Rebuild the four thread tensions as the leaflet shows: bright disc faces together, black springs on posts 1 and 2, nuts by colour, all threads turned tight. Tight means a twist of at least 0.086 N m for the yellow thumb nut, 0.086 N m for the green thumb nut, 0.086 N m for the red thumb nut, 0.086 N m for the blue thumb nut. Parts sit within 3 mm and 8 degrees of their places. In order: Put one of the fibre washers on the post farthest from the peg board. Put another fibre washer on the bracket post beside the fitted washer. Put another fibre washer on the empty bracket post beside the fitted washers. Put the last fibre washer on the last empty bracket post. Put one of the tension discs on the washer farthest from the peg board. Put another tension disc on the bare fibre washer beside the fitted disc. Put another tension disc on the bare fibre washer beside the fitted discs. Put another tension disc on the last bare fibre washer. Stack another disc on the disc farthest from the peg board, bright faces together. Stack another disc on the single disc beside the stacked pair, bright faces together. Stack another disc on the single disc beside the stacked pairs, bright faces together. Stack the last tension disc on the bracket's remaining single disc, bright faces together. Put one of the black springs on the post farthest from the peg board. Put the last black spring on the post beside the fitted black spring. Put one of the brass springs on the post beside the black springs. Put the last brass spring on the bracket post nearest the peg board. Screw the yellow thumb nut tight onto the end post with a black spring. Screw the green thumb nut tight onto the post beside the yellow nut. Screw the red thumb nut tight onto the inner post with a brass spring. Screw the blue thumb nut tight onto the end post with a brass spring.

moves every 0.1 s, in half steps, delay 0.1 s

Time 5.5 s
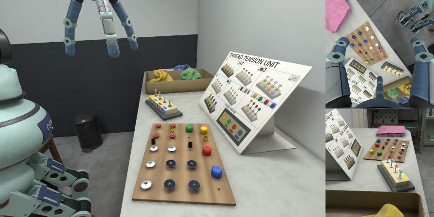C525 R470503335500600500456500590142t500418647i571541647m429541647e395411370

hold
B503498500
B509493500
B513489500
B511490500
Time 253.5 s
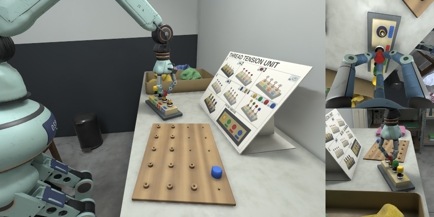C525 R499561429500600500400500505022t500481646i515508646m483511646e437443403

R500500500498616499500t500509497i486493493m513490493
R500500500500616500500t500511496i484492492m515489492
R500500500500618500500t500511495i483491491m515489491
R500500500500614500500
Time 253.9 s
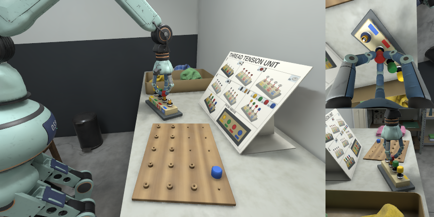C525 R499561429500600500440500580021t500482646i516509646m483511646e436443403

R502500501500616500500
R502500501502616501500
R502500501502616501500
R502500501500616500500
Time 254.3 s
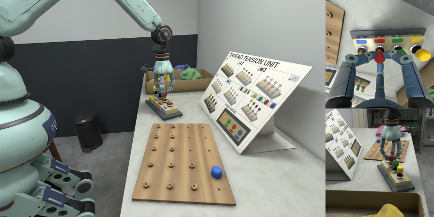C525 R499561429500600500522500597021t500482646i516509646m483511646e437443403

R502500501500616500500
R502500501500616500500
R502500501500618500500
R503500499500618500500
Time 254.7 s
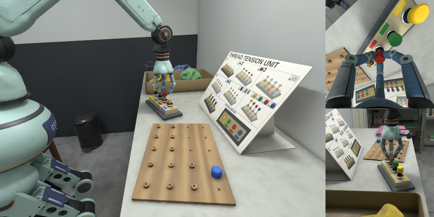C525 R499561430500600500589500545021t500482646i516508646m483511646e437444403

R503500499500616500500i483493491
R503500499500614500500
R503500499500616500500
R503500499500618500500
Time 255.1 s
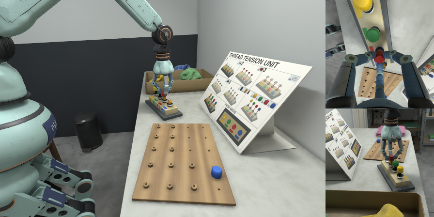C525 R499561430500600500586501449021t500481646i515509646m483510646e437444403

R501500498500616500500
R501500498498614499500
R501500498498618499500
R501500498500616500500
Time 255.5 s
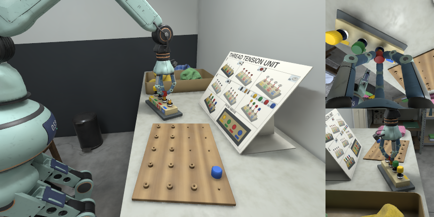C525 R499561429500600500526500403021t500482646i515509646m483510646e437444403

R501500498500616500500
R501500498500616500500
R501500498500610500500
R500500500500568500500
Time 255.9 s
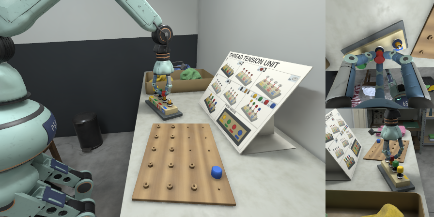C525 R499561429500600500442501418021t500482646i514509646m482510646e437444403

R500500500498522499500
hold
R500500500499500502500t500507497i489495495m511493494
hold
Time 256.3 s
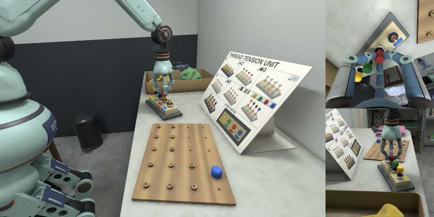C525 R499561429501600500420501439021t500482646i514509646m482510646e437443403

Rm512492494
Rt500505498i492496496m510494496
Rt500502500i497499499m503498499
Rt500499500i501500500m499501500
R500500500500498500500t500497500i503502500m497502500
R500500500500490500500
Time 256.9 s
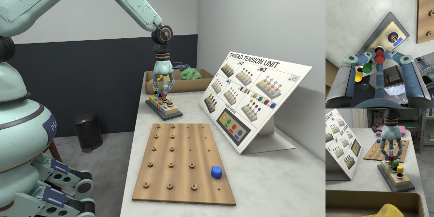C525 R499561429500600500420500439025t500480646i516510647m481511646e437444403

R500500500500452500500
R500500500500408500500t500498500i503501500m501500500
R500500500500388500500i503501500m501499500
R500500500500384500500
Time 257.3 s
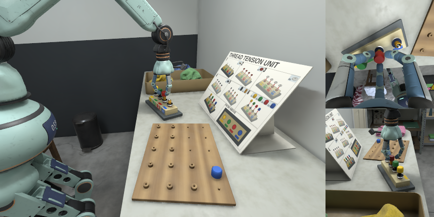C525 R499561429500600500458500409030t500478646i519512646m479512646e437444403

R500500500502384501500t500499500
R500500500502382501500
R500500500500382500500
R500498500500384500500
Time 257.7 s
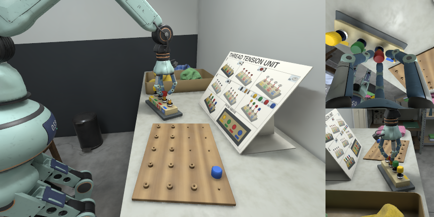C525 R499561429500600500544500410031t500476646i520512647m480511646e437444403

R500498500500386500500m499501500
R500500500500382500500
R500500500500384500500
R500500500502382501500
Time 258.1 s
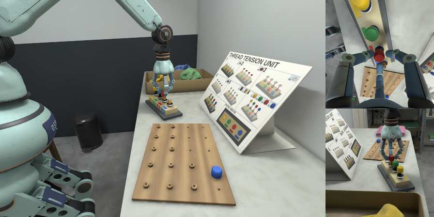C525 R499561429500600500597500477032t500476646i520512647m479512646e437443403

R500500500502382501500
R500500500500382500500
R502500501500382500500
R502500501500382500500
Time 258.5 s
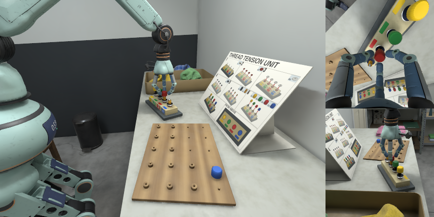C525 R499561429500600500579500562032t500476646i520512647m479512646e437444403

R500500500500386500500
R500498500500384500500
R500498500500382500500
R500500500500384500500
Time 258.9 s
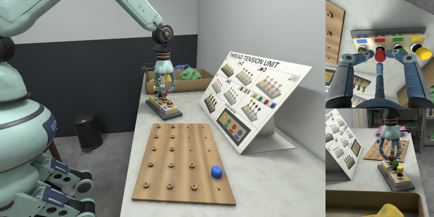C525 R499561429499600500491500600032t500476646i520512647m479512646e437444403

R499500502500382500500
R499500502500384500500
R500500500501386498500
R500500500500386500500
